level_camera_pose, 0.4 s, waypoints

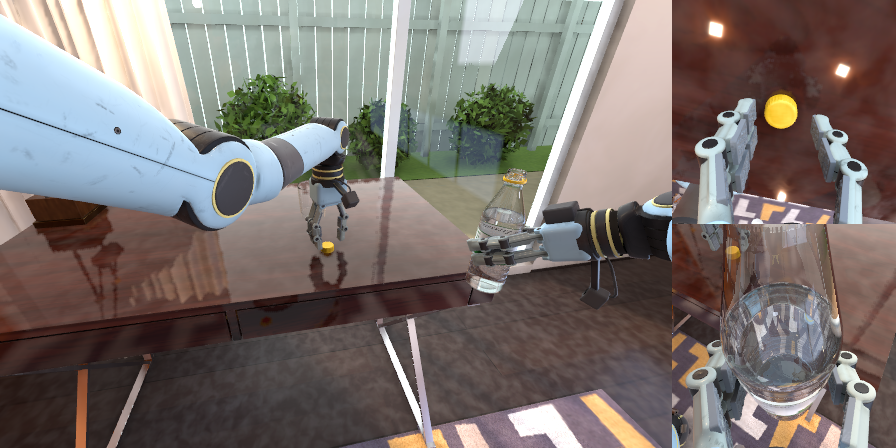R 260 272 434, -58 50 64, 73 -1 68, 60. L -17 346 574, 0 100 -1, 90 0 44, 48. Head 34 28. Camera 375, 0 47 88, 100 0 0
R565568359442550564573499568060 L496586393500600499590500544048 E500500

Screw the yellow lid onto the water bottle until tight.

R565568358442551564574499568055 L495588393500600499590500544042
